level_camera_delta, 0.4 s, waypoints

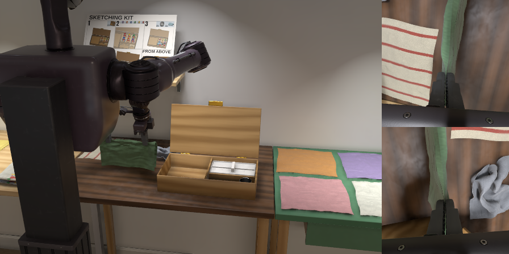R -199 678 1576, 4 97 22, 17 -23 96, 2. L -359 678 1605, 4 97 22, -17 22 -96, 2. Base. Camera 814, 0 36 93, 100 1 0

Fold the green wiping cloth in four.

R500500500500500500501 L500500500500500500501 B500500500
